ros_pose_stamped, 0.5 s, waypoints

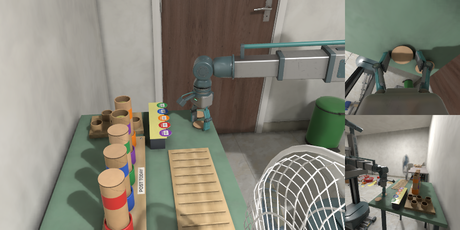R 730 -176 16, 0 -1 -100, 50 -87 0, 64. Base. Camera 923 723 599, -8 -85 -51, -100 9 0
pose: {position: {x: 0.7304, y: -0.1759, z: 0.0164}, orientation: {x: 0.966, y: 0.257, z: -0.001, w: 0.003}}
gripper: {position: 0.0644}
base: {forward: 0.0000, left: 0.0000, turn_left: 0.000}

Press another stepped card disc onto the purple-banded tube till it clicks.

pose: {position: {x: 0.7299, y: -0.1752, z: 0.0164}, orientation: {x: 0.966, y: 0.257, z: -0.001, w: 0.003}}
gripper: {position: 0.0443}
base: {forward: -0.0006, left: 0.0000, turn_left: 0.000}
